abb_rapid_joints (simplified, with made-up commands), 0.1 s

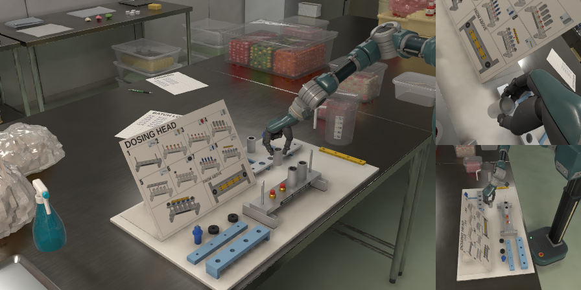R joints 85 46 -113 102 46 -41 61, 568 -112 115, -1 0 -100, 94 34 -1, 23, tips 15 26 124, 24 65 126, 5 63 125, -10 42 57, -22 42 51. Torso joints 776. Base. Camera 64 1232 861, 43 -78 -45, -88 -47 -1
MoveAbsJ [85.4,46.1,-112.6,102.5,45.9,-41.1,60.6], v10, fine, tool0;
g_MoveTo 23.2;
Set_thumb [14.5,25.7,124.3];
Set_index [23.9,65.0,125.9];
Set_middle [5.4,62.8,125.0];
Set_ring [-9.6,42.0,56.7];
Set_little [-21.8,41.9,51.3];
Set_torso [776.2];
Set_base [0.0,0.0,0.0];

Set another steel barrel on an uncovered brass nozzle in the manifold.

MoveAbsJ [86.6,40.1,-111.4,104.4,44.9,-47.0,66.8], v300, fine, tool0;
g_MoveTo 8.6;
Set_thumb [16.8,47.6,117.3];
Set_index [22.0,52.9,122.1];
Set_middle [5.7,54.0,121.3];
Set_ring [-10.6,42.5,56.0];
Set_little [-21.5,42.0,51.2];
Set_torso [774.3];
Set_base [0.0,0.1,0.0];
